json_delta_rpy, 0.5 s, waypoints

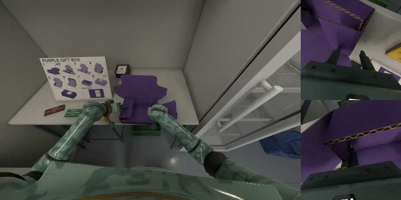R 479 -6 895, 60 2 -80, -2 100 1, 3. L 455 223 943, 65 -27 -71, -1 93 -37, 57. Base. Head 5 52. Camera 110 7 1467, 62 6 -78, 9 -100 0

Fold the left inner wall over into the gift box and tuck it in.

{"right": {"position": {"x": -0.7, "y": 0.4, "z": -4.1}, "rotation": {"roll": 0.3, "pitch": 0.4, "yaw": 0.4}, "grip": 0.04}, "left": {"position": {"x": 8.1, "y": -15.0, "z": -17.3}, "rotation": {"roll": 4.5, "pitch": -1.3, "yaw": 1.1}, "grip": 0.41}, "head": {"pan": 0.1, "tilt": 0.0}}
